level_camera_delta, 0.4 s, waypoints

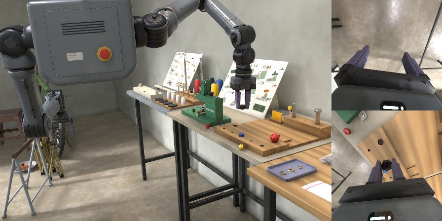R 300 339 1239, -3 100 1, 100 3 4, 29. L -582 508 1513, 0 100 0, -98 0 -19, 94. Base. Camera 1268, -2 26 96, 100 7 0

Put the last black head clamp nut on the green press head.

R470470560501432499471 L500499500 B500500500
